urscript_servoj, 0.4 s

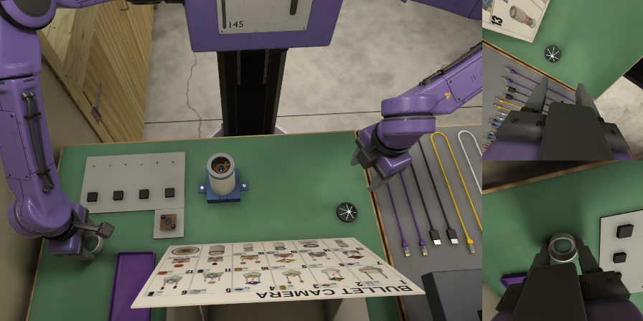R joints 127 28 -1 86 -12 -47 98, 526 -416 23, 0 0 -100, -100 1 0, 53. L joints 98 58 80 118 -56 -102 23, 441 200 123, 0 0 -100, -93 -36 0, 56. Torso joints 766. Base. Camera 746 -87 796, -46 3 -89, 6 100 0
servoj([2.2101, 0.4933, -0.0201, 1.4937, -0.2153, -0.8119, 1.7101]) # right
rq_move(112) # right
servoj([1.7036, 1.0044, 1.3948, 2.0630, -0.9861, -1.7822, 0.4004]) # left
rq_move(103) # left
set_torso([0.766])
set_base([0.000, 0.000, 0.0000])

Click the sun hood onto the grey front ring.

servoj([2.3054, 0.4706, -0.0399, 1.5626, -0.2048, -0.8417, 1.7246]) # right
rq_move(139) # right
servoj([1.7037, 1.0066, 1.3950, 2.0646, -0.9863, -1.7820, 0.3997]) # left
